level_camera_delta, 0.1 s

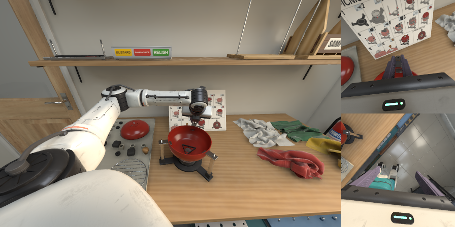R 307 124 -43, 0 100 0, 64 0 -77, 128. L 137 357 542, 14 77 62, 97 0 -22, 20. Base. Head 50 30. Camera 1382, 0 50 87, 100 0 0

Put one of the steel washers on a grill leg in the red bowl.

R500501500 L500506499500500500490 B500500500
